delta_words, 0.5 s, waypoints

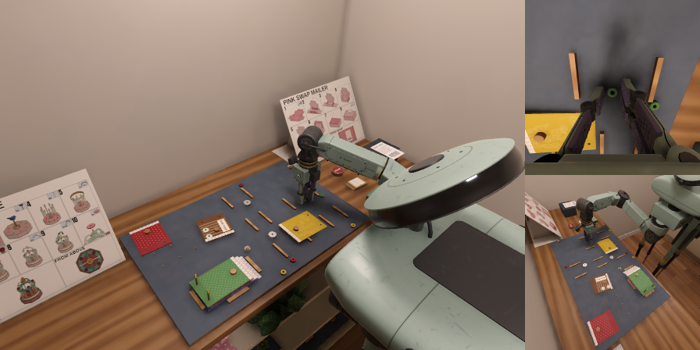R 158 833 988, 0 100 0, 75 0 66, 26. Base. Camera 1685, 0 60 80, 100 -1 0

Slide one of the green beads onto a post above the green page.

R down 4 close 10 B500500500
